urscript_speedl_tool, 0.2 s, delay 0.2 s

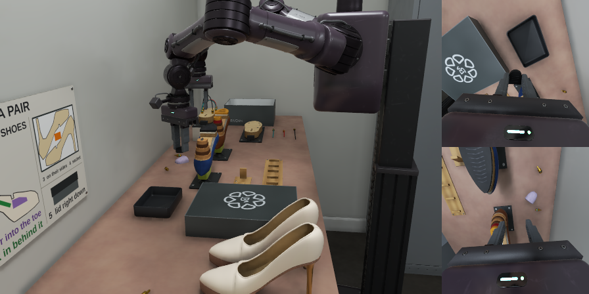R -93 276 1463, 0 100 0, -99 0 16, 44. L -125 318 1053, 0 100 0, -73 0 68, 27. Base. Camera 507, -1 29 96, 100 2 0

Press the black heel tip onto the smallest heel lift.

speedl(in_tool([-0.004, 0.000, -0.001, 0.00, 0.00, 0.00]), a=5) # right
rq_move(152) # right
speedl(in_tool([-0.250, 0.032, -0.032, 0.01, 0.02, -1.01]), a=5) # left
rq_move(233) # left
set_base([0.000, 0.000, 0.00])
